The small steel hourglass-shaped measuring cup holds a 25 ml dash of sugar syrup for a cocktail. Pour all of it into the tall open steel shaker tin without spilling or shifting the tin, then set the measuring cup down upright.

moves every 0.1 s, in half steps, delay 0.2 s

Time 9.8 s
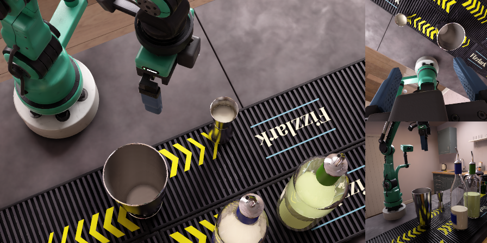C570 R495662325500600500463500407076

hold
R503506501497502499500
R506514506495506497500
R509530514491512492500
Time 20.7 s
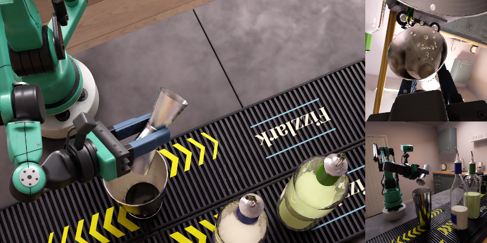C570 R491692320582531548443542570028

R508516510473498520500
R506516511470498523500
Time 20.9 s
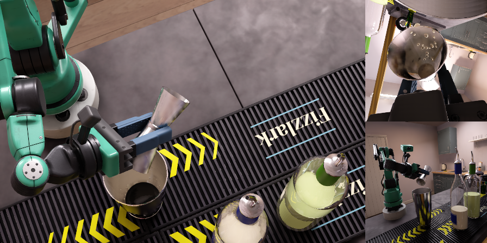C570 R492693321580538546441544567028

R503516509470498523500
R503514508472498522500
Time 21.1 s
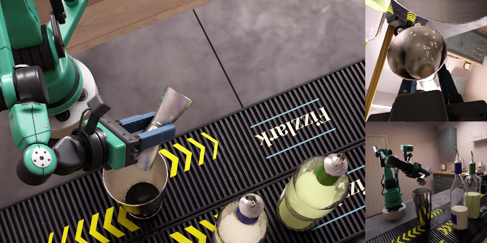C570 R493695322577549542437546562028

R503512508472500522500
R502512506470500523500
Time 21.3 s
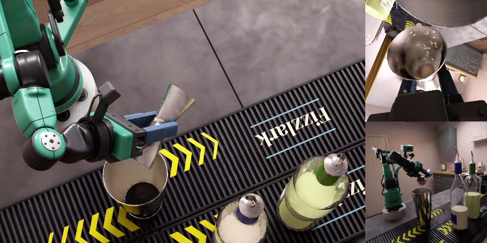C570 R493697323572559536432547556028

R501512504470498523500
R501512504472498522500
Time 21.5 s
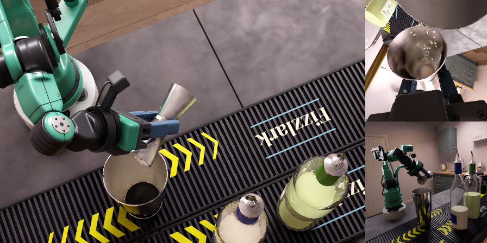C570 R493698324566569529428547551028

R503512503471498520500
R506512504469498521500
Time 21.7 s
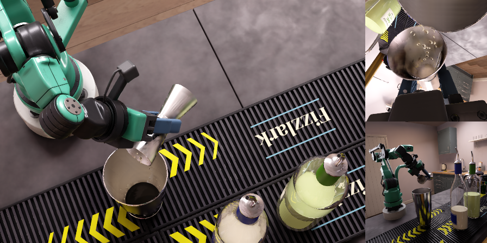C570 R493699324560577522424546545028

R506512506469498521500
R511514507468498519500
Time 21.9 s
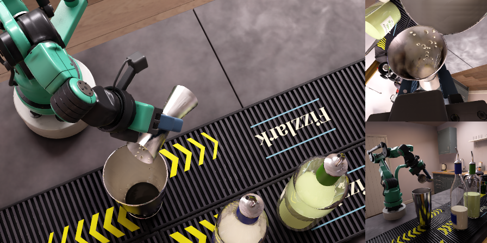C570 R494701324554583513420545539028

R516516509468496519500
R519520513468496519500
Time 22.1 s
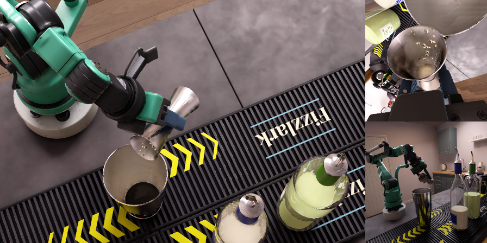C570 R495702325547588503416543533028

R521522512468496517500
R523524513468496517500
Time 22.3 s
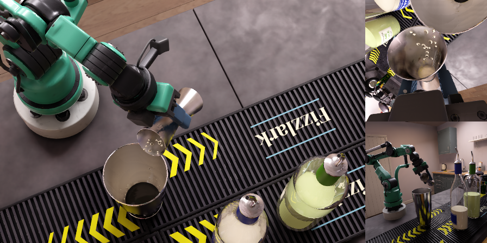C570 R497704326540591493413541527028

R526528514468496519500
R529530516468496519500
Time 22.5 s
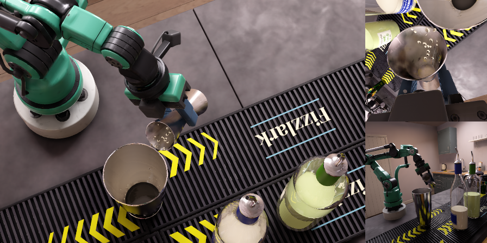C570 R499706328535592482410538521028

R529530516468496517500
R526532514468494517500
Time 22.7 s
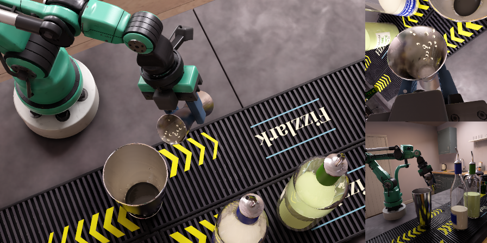C570 R502710329529592472407534516028

R526532514468494519500
R526532514468496519500
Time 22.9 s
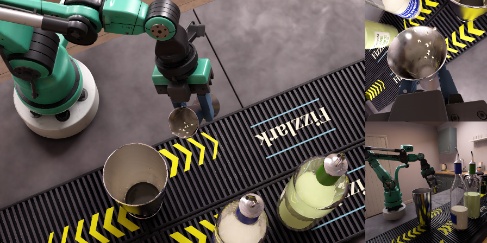C570 R505713331524589461405529510028

R523534513468496517500
R521538512468496517500
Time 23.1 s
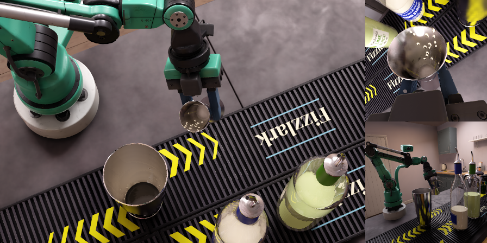C570 R508717333518585451403523505028

R521540512468496517500
R520544510468496517500
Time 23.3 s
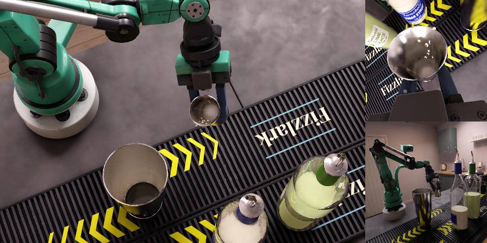C570 R510720334514580441402518501028

R518550509470496519500
R513554508475496515500
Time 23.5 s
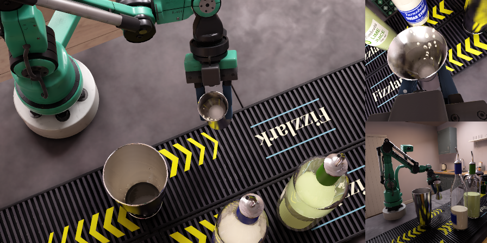C570 R512725335510573432401511498028

R509554508482498510500
R506546504490498508500
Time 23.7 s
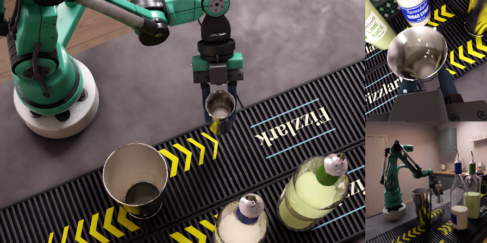C570 R514730336506565424400504495028

R503536501
R500526500
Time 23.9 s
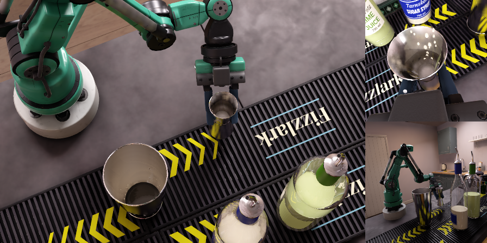C570 R515736337505561421400501494028

R500518500500500500500
hold
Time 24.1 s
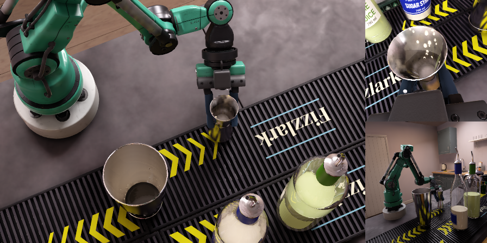C570 R515740337505560420400500494028

hold
hold
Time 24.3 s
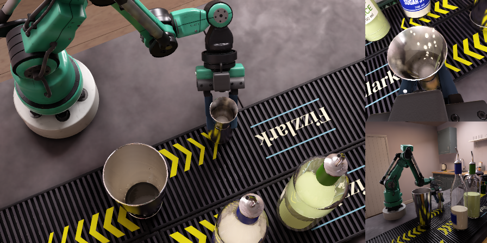C570 R515741337505560420400500494028

R500500500500500500540
R500500500500500500540
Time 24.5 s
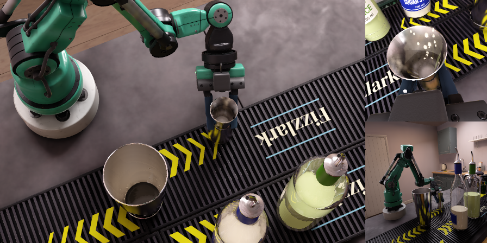C570 R515741337505560420400500494028

R500500500500500500540
R500500500500500500540
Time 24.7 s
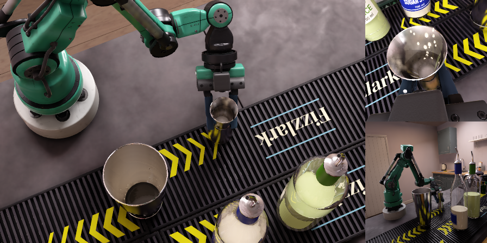C570 R515741337505560420400500494028

R500500500500500500536
hold
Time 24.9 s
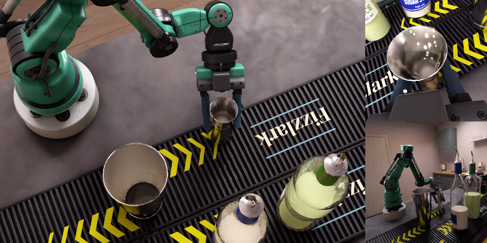C570 R515741337505560420400500494050

hold
hold
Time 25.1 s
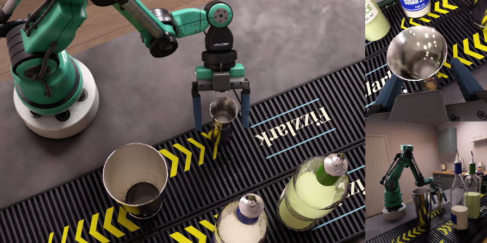C570 R515741337505560420400500494068

hold
hold
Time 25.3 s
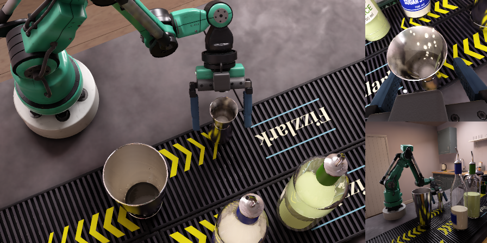C570 R515741337505560420400500494075

R501498504
R499492511
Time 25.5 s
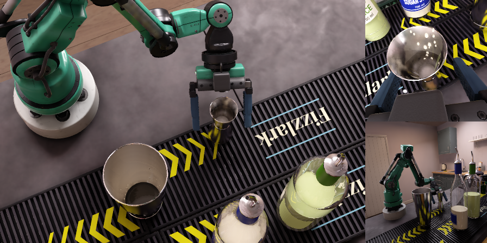C570 R515741337505560420400500494075

R499478523
R500464536
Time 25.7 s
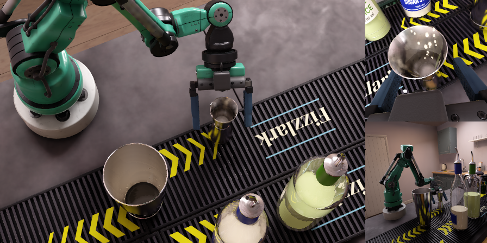C570 R515741337505560420400500494075

R498450543
R496436546
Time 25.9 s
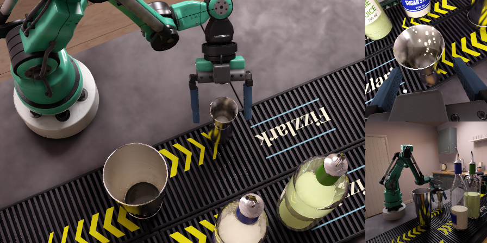C570 R515738340505560420400500494075

R497428541
R498428532
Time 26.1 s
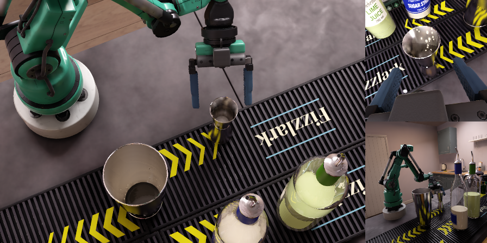C570 R515732345505560420400500494075

R499440522
R500456513
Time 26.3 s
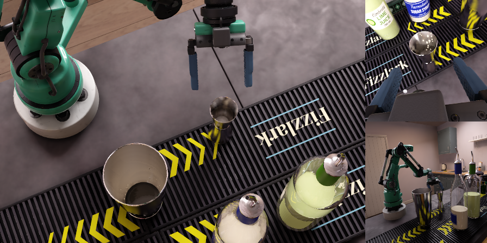C570 R514724349505560420400500494075

R499476504
hold
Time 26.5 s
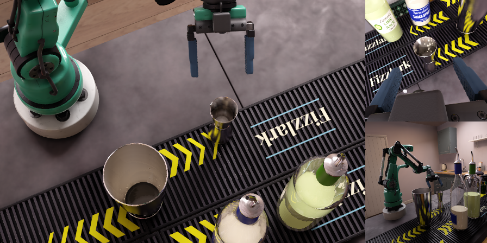C570 R514718352505560420400500494075

R500498500
hold
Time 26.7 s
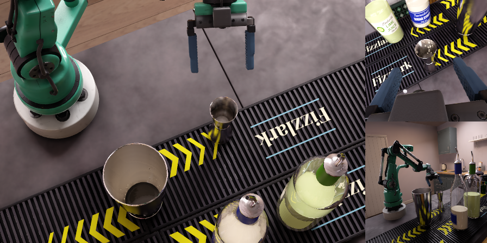C570 R514716352505560420400500494075

hold
hold
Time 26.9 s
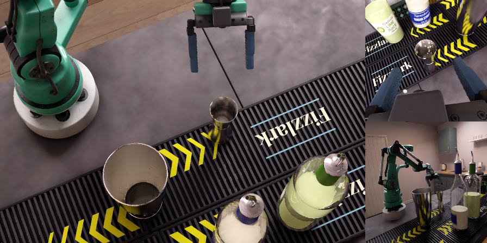C570 R514716352505560420400500494075

hold
hold
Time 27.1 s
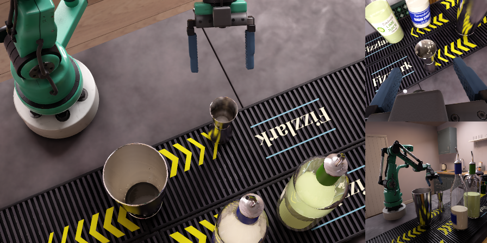C570 R514716352505560420400500494075

hold
hold
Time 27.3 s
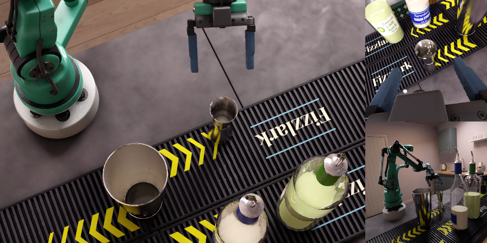C570 R514716352505560420400500494075

hold
hold
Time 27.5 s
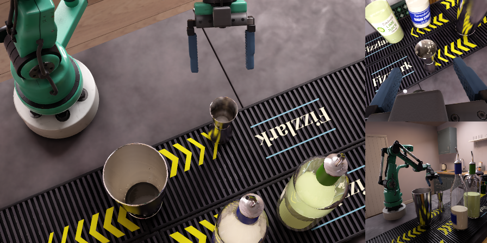C570 R514716352505560420400500494075

hold
hold
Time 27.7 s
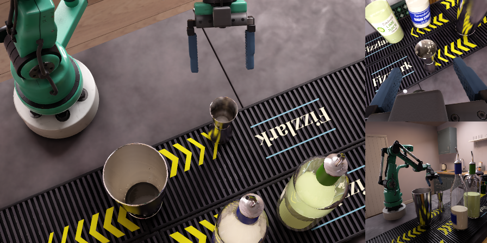C570 R514716352505560420400500494075

hold
hold
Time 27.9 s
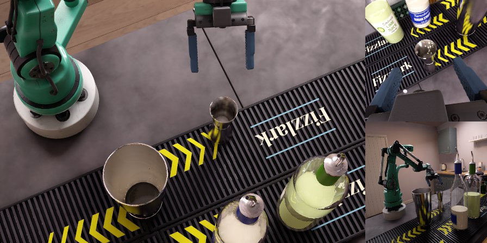C570 R514716352505560420400500494075

hold
hold
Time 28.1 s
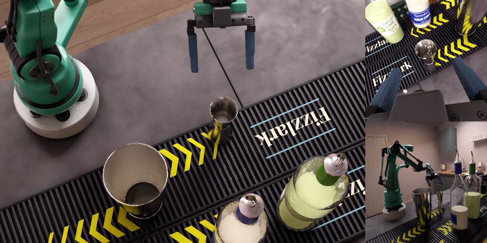C570 R514716352505560420400500494075

done
